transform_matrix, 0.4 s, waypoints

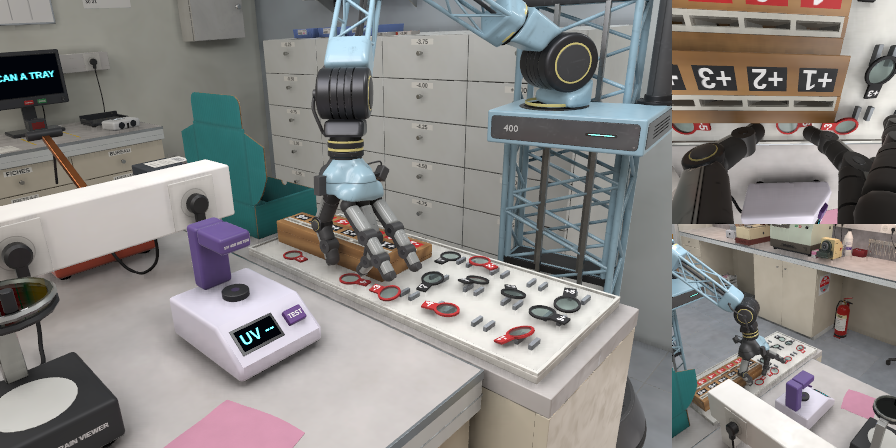R 783 -81 50, 10 4 -99, 13 99 5, 52, tips 0 -39 176, 30 124 157, 0 37 178, -30 125 157. Camera 1427 468 430, -70 -62 -35, -65 76 -5
matrix: -0.987 0.132 0.096 0.783 0.136 0.990 0.037 -0.081 -0.090 0.050 -0.995 0.050; gripper: 0.052; thumb: 0.000 -0.039 0.176; index: 0.030 0.124 0.157; middle: 0.000 0.037 0.178; ring: -0.030 0.125 0.157

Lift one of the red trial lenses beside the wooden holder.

matrix: -0.996 0.055 0.064 0.783 0.057 0.998 0.031 -0.074 -0.062 0.035 -0.997 0.060; gripper: 0.045; thumb: 0.000 -0.036 0.175; index: 0.030 0.123 0.158; middle: 0.000 0.033 0.177; ring: -0.030 0.124 0.158
